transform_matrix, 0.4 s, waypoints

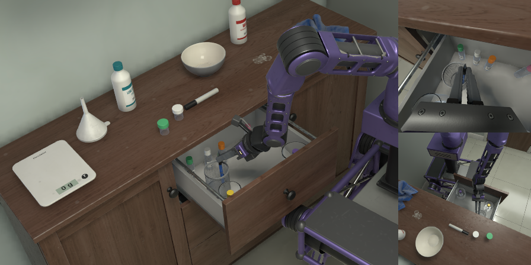R 322 -427 121, 18 -71 -68, -98 -11 -15, 7. Camera 1213 489 1372, -50 -56 -66, -68 73 -11
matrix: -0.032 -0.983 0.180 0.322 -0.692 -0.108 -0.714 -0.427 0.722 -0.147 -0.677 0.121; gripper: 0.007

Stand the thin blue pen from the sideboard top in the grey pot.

matrix: -0.026 -0.982 0.186 0.320 -0.692 -0.117 -0.713 -0.428 0.722 -0.147 -0.677 0.118; gripper: 0.005
